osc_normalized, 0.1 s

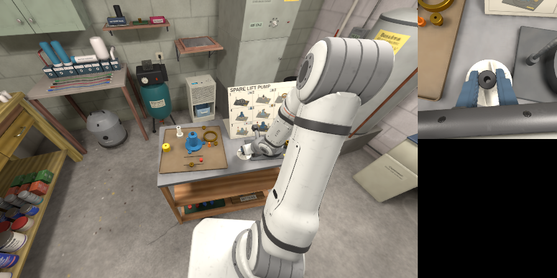R 519 -11 96, 53 23 -81, 40 -92 0, 23. Base. Camera 3 154 730, 67 4 -74, 6 -100 0

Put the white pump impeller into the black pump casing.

[-0.004, -0.134, 0.055, 0.002, 0.000, 0.024, 0.67, 0.000, 0.000, 0.000]
